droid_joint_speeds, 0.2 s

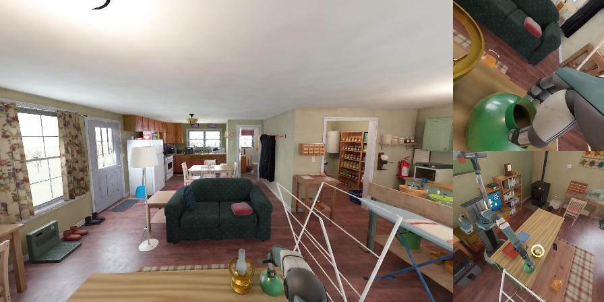R joints 15 62 61 20 0, 787 -180 77, 0 0 -100, 97 -26 0, 47, tips 15 15 124, 21 76 125, 4 77 125. Torso joints 694. Camera 31 163 851, 99 -11 -10, -11 -99 0

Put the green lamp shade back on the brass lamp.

[0.00, -0.01, 0.00, 0.01, 0.00, 0.68, 0.001, 0.026, -0.007, -0.002, -0.027, -0.008, 0.000, -0.024, -0.006, 0.000]
